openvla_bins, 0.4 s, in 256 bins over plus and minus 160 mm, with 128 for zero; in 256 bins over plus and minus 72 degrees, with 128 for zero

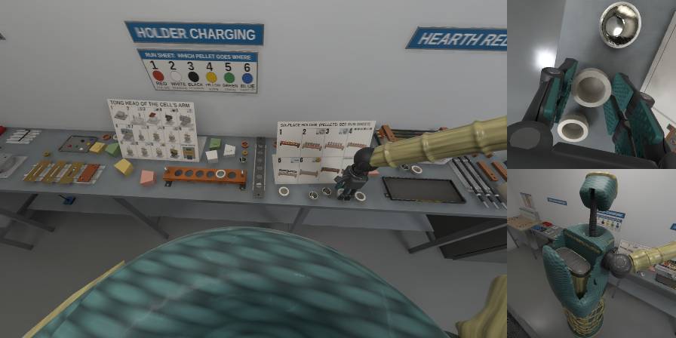R 404 103 839, 2 60 80, 6 -80 59, 45. Base. Camera 1637, 0 -58 -81

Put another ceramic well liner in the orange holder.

106 101 97 128 128 128 91 128 128 128
